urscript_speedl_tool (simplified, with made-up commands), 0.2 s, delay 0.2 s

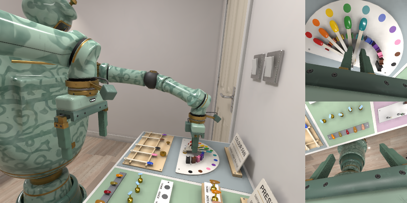R -157 186 353, 0 100 0, -34 0 -94, 110. L 183 340 598, -1 100 0, -13 0 -99, 18. Base. Camera 366, 0 23 97, 100 -2 0

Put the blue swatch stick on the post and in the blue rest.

right: speedl(in_tool([0.000, 0.000, 0.000, 0.00, 0.00, 0.00]), a=5)
right: rq_move(0)
left: speedl(in_tool([-0.111, 0.050, -0.079, 0.00, 0.00, 0.04]), a=5)
left: rq_move(213)
set_base([0.000, 0.000, 0.00])
